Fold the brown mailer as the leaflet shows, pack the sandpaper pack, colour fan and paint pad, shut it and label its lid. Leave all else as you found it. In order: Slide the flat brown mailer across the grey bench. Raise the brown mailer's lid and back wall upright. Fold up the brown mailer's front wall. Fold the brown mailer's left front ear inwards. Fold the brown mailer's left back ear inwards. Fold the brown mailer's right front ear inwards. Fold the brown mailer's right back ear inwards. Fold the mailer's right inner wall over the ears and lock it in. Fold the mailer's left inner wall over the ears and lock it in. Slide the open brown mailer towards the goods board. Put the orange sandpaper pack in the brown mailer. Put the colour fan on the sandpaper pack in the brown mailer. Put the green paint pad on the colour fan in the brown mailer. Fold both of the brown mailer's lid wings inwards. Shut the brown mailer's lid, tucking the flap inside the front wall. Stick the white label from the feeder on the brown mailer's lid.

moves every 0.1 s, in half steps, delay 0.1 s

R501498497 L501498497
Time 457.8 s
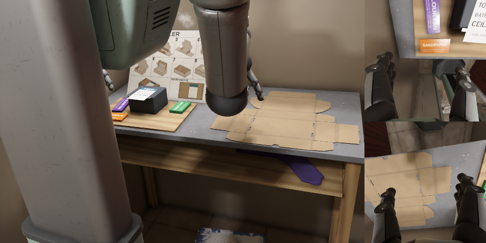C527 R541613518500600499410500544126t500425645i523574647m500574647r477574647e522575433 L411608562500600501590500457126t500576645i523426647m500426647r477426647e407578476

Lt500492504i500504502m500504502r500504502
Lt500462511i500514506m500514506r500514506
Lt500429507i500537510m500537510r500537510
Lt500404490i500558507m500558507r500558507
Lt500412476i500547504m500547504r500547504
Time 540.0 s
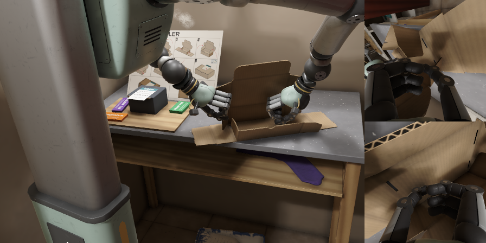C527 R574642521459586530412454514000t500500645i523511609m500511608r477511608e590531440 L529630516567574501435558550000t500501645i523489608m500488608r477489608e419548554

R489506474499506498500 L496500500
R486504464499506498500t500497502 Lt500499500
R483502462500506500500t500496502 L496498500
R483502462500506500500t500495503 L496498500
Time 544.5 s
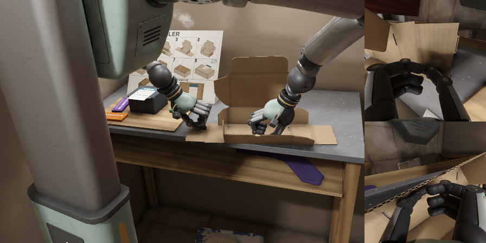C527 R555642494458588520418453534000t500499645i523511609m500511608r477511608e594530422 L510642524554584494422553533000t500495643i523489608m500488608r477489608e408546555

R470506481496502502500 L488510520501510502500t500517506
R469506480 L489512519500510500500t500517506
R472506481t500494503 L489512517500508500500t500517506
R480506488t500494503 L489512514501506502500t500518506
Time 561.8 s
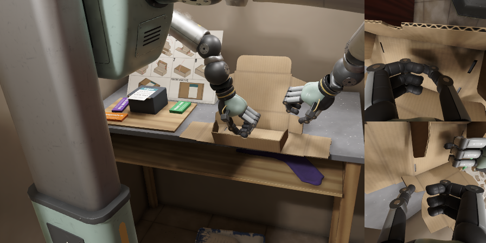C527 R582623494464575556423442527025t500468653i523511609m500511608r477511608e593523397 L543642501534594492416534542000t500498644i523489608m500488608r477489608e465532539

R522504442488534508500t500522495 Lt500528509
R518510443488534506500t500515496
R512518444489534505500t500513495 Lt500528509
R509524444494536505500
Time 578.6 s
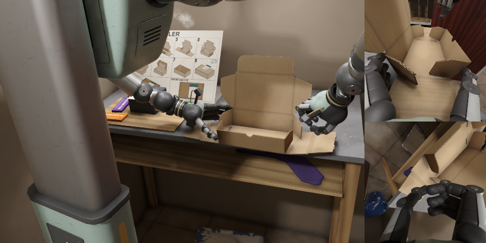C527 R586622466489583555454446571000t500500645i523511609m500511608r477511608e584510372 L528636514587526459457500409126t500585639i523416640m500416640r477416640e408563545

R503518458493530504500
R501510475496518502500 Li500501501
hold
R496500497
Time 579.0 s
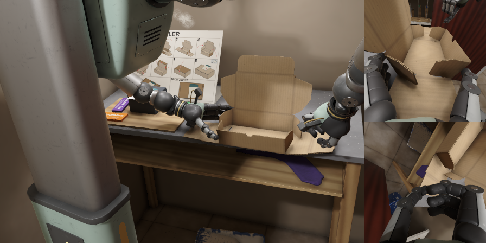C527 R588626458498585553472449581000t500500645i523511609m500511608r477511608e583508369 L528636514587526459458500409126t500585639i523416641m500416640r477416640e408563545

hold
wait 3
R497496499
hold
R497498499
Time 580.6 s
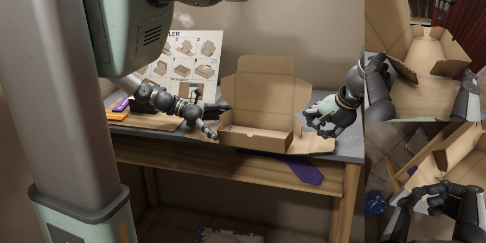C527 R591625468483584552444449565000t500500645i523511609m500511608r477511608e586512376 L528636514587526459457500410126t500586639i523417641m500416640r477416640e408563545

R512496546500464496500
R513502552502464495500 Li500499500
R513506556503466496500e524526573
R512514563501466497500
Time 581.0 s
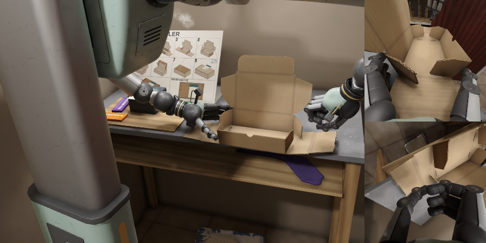C527 R594625478472584547427450546000t500500645i523511609m500511608r477511608e590518386 L528636514587526459458500409126t500586639i523416641m500416640r477416640e408563545

R511520571500466496500
R492530558498476496500
R474532542499488498500
R462526522501496497500
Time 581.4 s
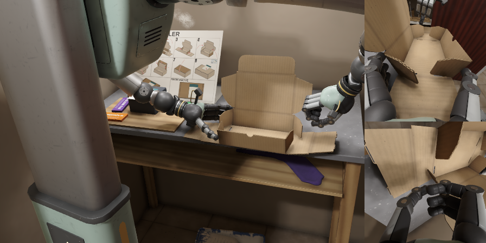C527 R595631492464584540418451530000t500500645i523511609m500511608r477511608e594524405 L528637514587526459457500409126t500586639i523415640m500416640r477416640e408563545

R454514508
R455504500
R457498499500500500500
R458496506
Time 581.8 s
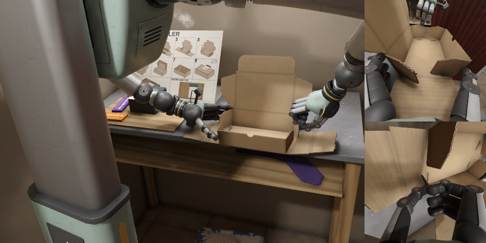C527 R586634494464584540417451529000t500500645i523511609m500511608r477511608e594527407 L528636514587526459457500409126t500586639i523415640m500416640r477416640e408563545

R459498512
R463498515
R471498515
R496498502
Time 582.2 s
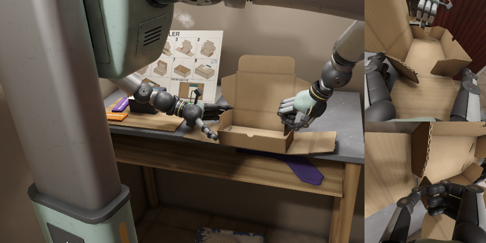C527 R578634496464584540417451529000t500500645i523511609m500511608r477511608e594528407 L528636514587526459457500409126t500586639i523415640m500416640r477416640e408563545

R520496486
R534492478
R539488480
R537480484500504500500
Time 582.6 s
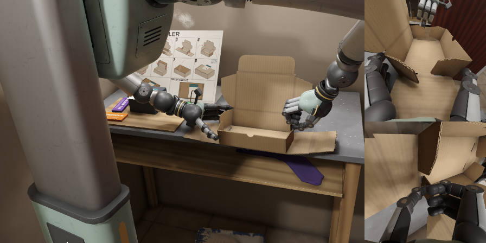C527 R583633494464584540418451529000t500500645i523511609m500511608r477511608e594527406 L528636514587526459457500409126t500586639i523415640m500416640r477416640e408563545

R534470483500508500500
R522460469498518501500
R509454457498530501500
R501458450498534501500
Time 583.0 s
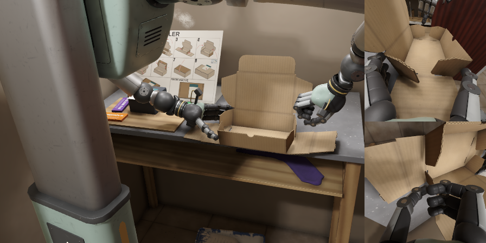C527 R590626489468585543421451538000t500500645i523511609m500511608r477511608e594523399 L528637514587526459457500410126t500586639i523415640m500416640r477416640e408563545

R497468445496536502500
R494482445496536502500
R493494443496534502500
R491502444495534503500
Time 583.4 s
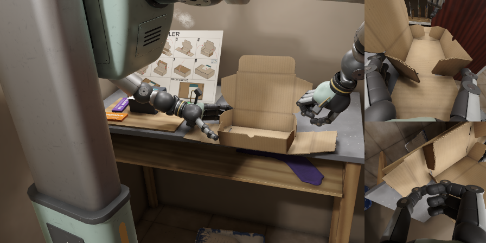C527 R590621477480586548435452558000t500500645i523511609m500511608r477511608e590516383 L528636514587526459457500410126t500586639i523415640m500416640r477416640e408563545

R488506441495534503500
R487508439496534502500
R488506441496534502500
R489506447495530503500
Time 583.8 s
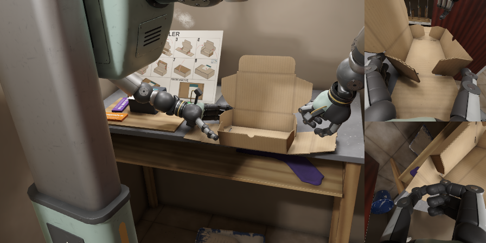C527 R588623464491587548453454575000t500500645i523511609m500511608r477511608e585511374 L528636514587526459457500410126t500586639i523415640m500416640r477416640e408563545

R491504455496526502500
R494502474498516501500
hold
hold
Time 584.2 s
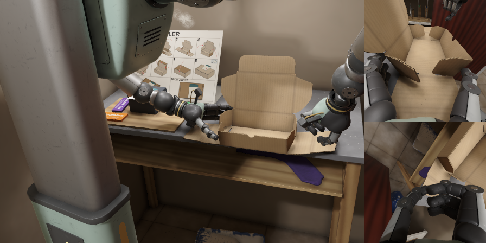C527 R587624456497588547466455583000t500500645i523511609m500511608r477511608e582507368 L528636514587526459457500409126t500586639i523415640m500416640r477416640e408563545

hold
R508522498
R517550498
R524568499500502500500
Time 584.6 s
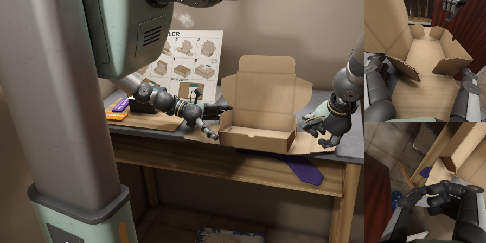C527 R588627456497588547466455583000t500500645i523511609m500511608r477511608e583508369 L528636514587526459457500409126t500586639i523415640m500416640r477416640e408563545

R528570502499504498500
R527554513499506498500
R523532527500508500500
R519512537
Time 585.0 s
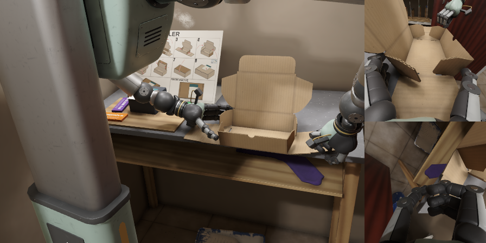C527 R595641458499588547469455584000t500500645i523511609m500511608r477511608e587516377 L528636514587526459457500409126t500586639i523415640m500416640r477416640e408563545

R516496541
R508474534502498499500
R497460521502494499500
R490450516502490499500
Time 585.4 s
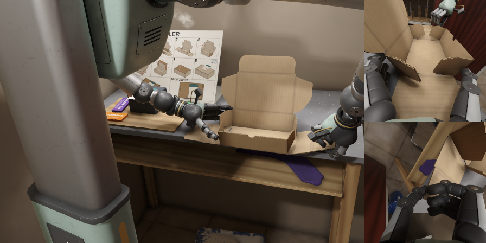C527 R598639466499588548469454584000t500500645i523511609m500511608r477511608e589519382 L528637514587526459457500409126t500586639i523415640m500416640r477416640e408563545

R486448516503488501500
R481450521503486501500
R479452524503484501500
R475458526503482501500
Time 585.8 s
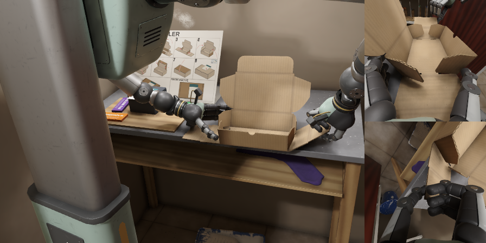C527 R595628470494587549462453579000t500500645i523511609m500511608r477511608e588515379 L528636514587526459458500409126t500586639i523415640m500416640r477416640e408563545

R472460528502478499500
R466464531500476500500
R465466533497474499500
R464474534497472499500t500502499e515508533 Li500501501
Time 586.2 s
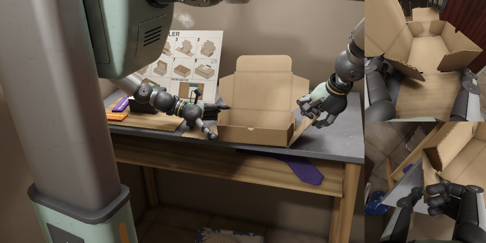C527 R589620477486587548449452572000t500498646i523511609m500512608r477511608e588515380 L528636514587526459458500409126t500586639i523415640m500416640r477416640e408563545

R462480535497470499500t500503498e516506539 Li500502501
R466484535497468499500
R472492528496470497500t500506497
R482494518499482498500t500508496m500498500
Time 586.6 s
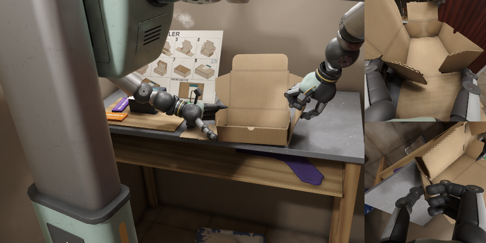C527 R582616484477588541433455559000t500495647i523511609m500512608r477511608e591516387 L528636514587526459457500410126t500586638i523416640m500416640r477416640e408563545

hold
Rt500509495 Lt500498501
Rt500510495
Rt500511494m500497500
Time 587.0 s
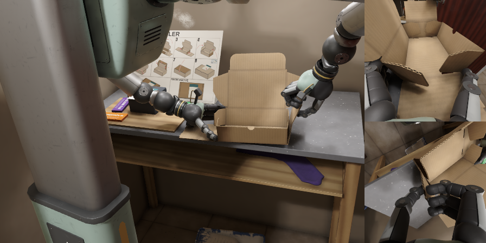C527 R581616485476588540430456556000t500495647i523511609m500512608r477511608e592517390 L528636514587526459457500410126t500587638i523416641m500416640r477416640e408563545

Rt500511494 Lt500497502
R495500498t500512494 Lt500498502r500499500
R495506494t500512494 Lt500496502i500502501m500501500r500501500
R495512489t500512494m500498501 Lt500493504m500503502r500503502
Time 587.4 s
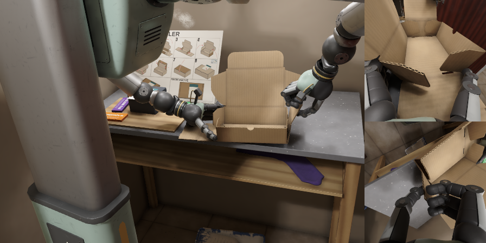C527 R580616485476588540430456556000t500496646i523511609m500511607r477511608e592517390 L528637514587526458457500410126t500588638i523417641m500416641r477415640e408563545

R495514487t500513494m500498502 Lt500494503m500502501
R495512487t500513493 Lt500496502m500501501r500501501
R495512489t500513493 Lm500499500
R493510490t500513493 Lt500498501i500499500
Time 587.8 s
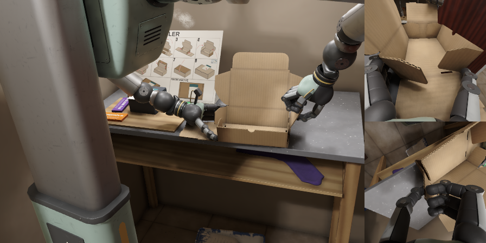C527 R580619483476588540430456556000t500498646i523511609m500511607r477511608e592517389 L528637514587526458457500410126t500585639i523418641m500418642r477418642e408563545

R495506494m500498503 Lt500499501
Rt500514493 Lt500501500i500498499m500499499r500498499
Lt500499500
Lt500498501
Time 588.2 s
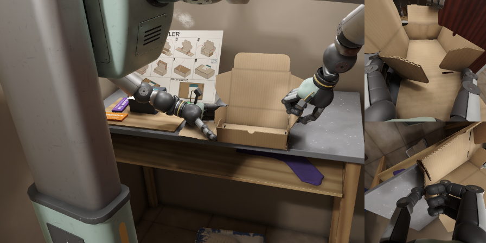C527 R580621482476588540430456556000t500499646i523511609m500511607r477511608e592518389 L528637514587526458457500410126t500588638i523416641m500417641r477417641e408563545

Rm500498504
Rt500513492 Lt500498501i500498499m500498499r500498499
L499498498t500502498i500495496m500495496r500494496
Rm500499504 L495498496500496500500t500506495i500492494m500491494r500491494
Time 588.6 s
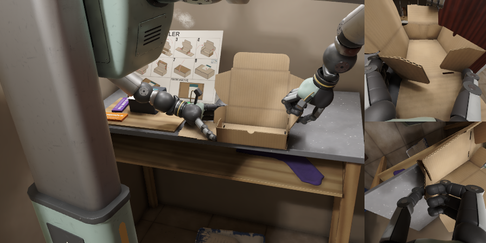C527 R580621482476589540430456556000t500500646i523511609m500511608r477511608e592518389 L528637514587526458457500410126t500588637i523415640m500416640r477416641e408563545

L495498494500494500500t500511491i500489493m500488493r500488492
Rt500512492 L494498492500494500500t500511490i500490494m500490494
L494498492499494498500t500509492r500494496
Rm500500503 L494500492t500505494
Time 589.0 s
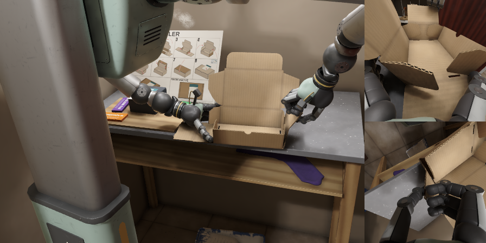C527 R580621482476588540430456556000t500502645i523511609m500511608r477511608e592518389 L527636513588526461459500409126t500600628i523404633m500404633r477404633e407563544

Rt500510493 L494498492500496500500t500502497
Rt500509494 L495498494500494500500t500499499
L495498494500494500500t500499500
Rm500500503 L495498494500494500500t500500501
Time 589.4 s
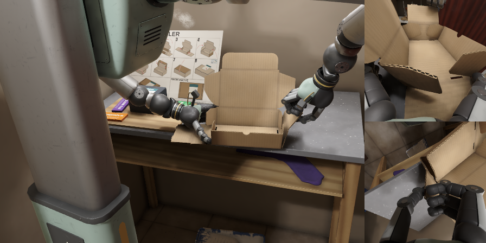C527 R580621482475588540430455556000t500502644i523511609m500511608r477511608e592518389 L526637511589526463462500408126t500601625i523402632m500402632r477403632e405564543

Rt500508495 L497498495498494501500t500500501
L503500496498494501500t500499502
Rt500507495 L505500497499492498500t500497503
L507498496499492498500t500496504
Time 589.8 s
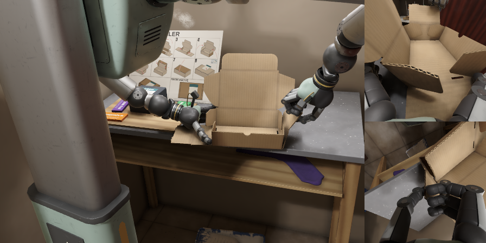C527 R580621482476588540430455556000t500502644i523511609m500512609r477511608e592518389 L526637511590526466465500406126t500603625i523402632m500402632r477403632e404565543

Rt500507495 L508498498500492500500t500495504e506504499
Rt500508495 L506498499500492500500t500495504
Rm500499502 Lt500495504
Rt500509495 Lt500495505
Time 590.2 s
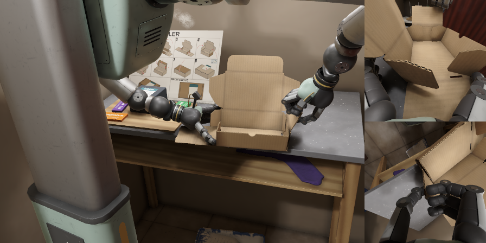C527 R580621482476588540430456556000t500499645i523511609m500512609r477511608e592518389 L528637510592526470469500405126t500601626i523402632m500402632r477403632e404566542

L500498500
Rm500498501 Lt500495504
L499498498
Rt500510495 Lt500496503
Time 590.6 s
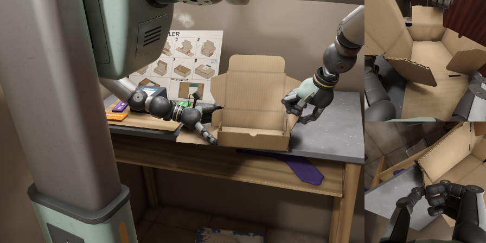C527 R580621482476588540430456556000t500499645i523511609m500512609r477511608e592518389 L528637510592526471470500405126t500599629i523402632m500402632r477403632e404567542

hold
R499498498
R505500497m500497501
R513502495t500510495 Lt500497502
R517502494m500497500
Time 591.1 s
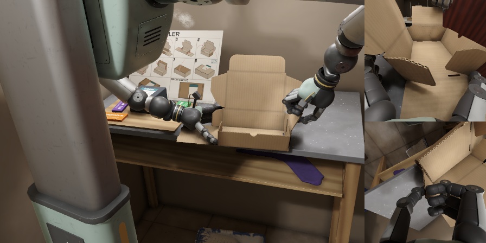C527 R581621482476588540430455556000t500500645i523511609m500512609r477511608e592518389 L528637510592526471470500405126t500598629i523402632m500402632r477403632e404567542

R521500494
R524496494 Lt500499501
R524482494
R522464495 Lt500499500
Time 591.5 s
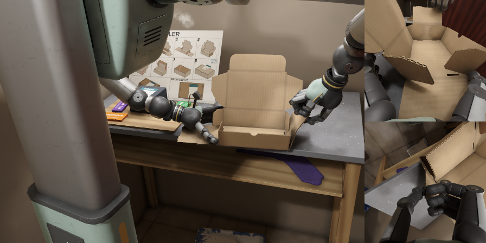C527 R586621481475588540430455556000t500502644i523511609m500511608r477511608e592518389 L528637510592526471470500405126t500597630i523402632m500402632r477403632e404567542

R518454495t500507496 Lt500499500
R514448497t500506497 Lt500500499
R496454506500494500500t500505497m500500501 Lt500501499
R470468520498486501500t500503498 Lt500502499
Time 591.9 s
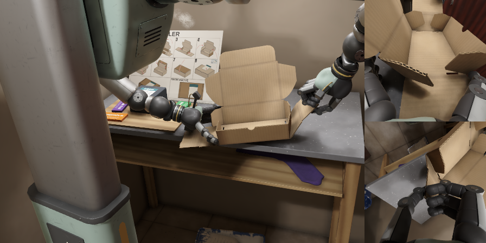C527 R591612480475588540430455556000t500504644i523511609m500510608r477511608e591515386 L528637510592526471470500405126t500596630i523402632m500402632r477403632e404567542

R445488533497476499500
R430512538496470500500t500502498m500500501e517512561
R422524540496466500500e517518572
R419526539496466500500t500505497e514526580 Lt500498502
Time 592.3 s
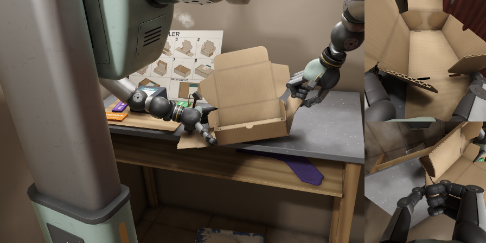C527 R581610486470589534422456545000t500500645i523511609m500511608r477511608e593516393 L528637510592526471470500405126t500600627i523402632m500402632r477403632e404567542

R428526530496470500500e510522571 Lt500495504i500501501m500502501r500501501
R446520525497476499500m500500499 Lt500495504i500502501r500502501
R465510515499486498500t500502499
R484502504500494500500t500501500
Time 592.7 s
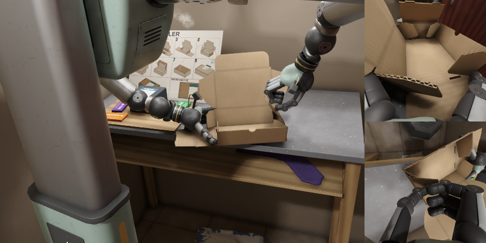C527 R567615493464590524414458528000t500503643i523511609m500511609r477511608e595520408 L528637510592526471470500405126t500598629i523403632m500404633r477403633e404567542

R495500498 Lt500498501
Rt500500501 Lt500499500m500499499r500499499
Rt500499501 Lt500500499i500499499
R498498501t500498501 Lt500501499r500498499
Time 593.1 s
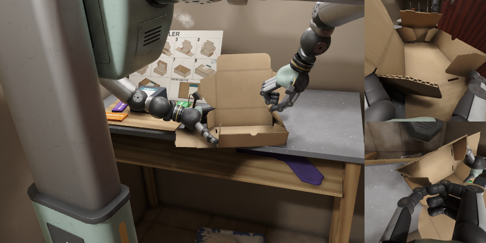C527 R565616494463590523413458525000t500504643i523511609m500511608r477511608e595521409 L528637510592526471470500405126t500596630i523404633m500404633r477405633e404567542

R506490499t500497501
R517480498t500497502 Lm500499499
R527480500t500497502
R533484499t500497502
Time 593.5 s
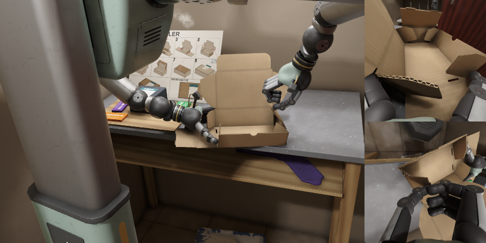C527 R567614494463590523413458525000t500502644i523511609m500511608r477511608e595520409 L528637510592526471470500405126t500597629i523404632m500404633r477403632e404567542

R538492499
R540500500 Lm500498499
R542506499
R540508500t500499500
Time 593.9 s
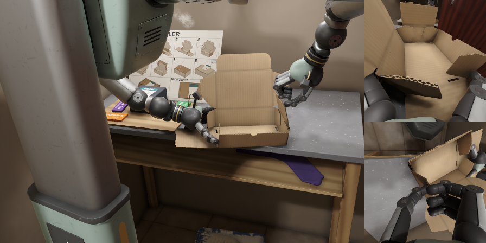C527 R576613494463590523413458525000t500500646i523511609m500511608r477511608e596519409 L528637510592526471470500405126t500597629i523404632m500404633r477403632e404567542

R539510498 Lt500500501
R539512498 Lt500499501r500501500
R544506498t500501499 Lm500501500
R547494499
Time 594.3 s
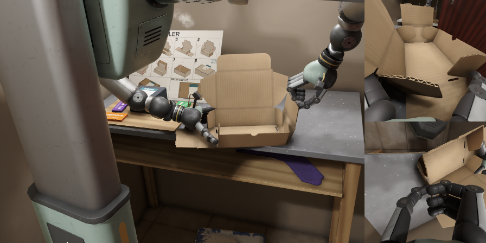C527 R585615494463590523413457525000t500499646i523511609m500511608r477511608e596520411 L528637510592526471470500405126t500598629i523404632m500402632r477403632e404567542

R530466502
R507438505 Lt500501500
R473436509498498496500 Lm500498499r500499499
R443448516498494492500
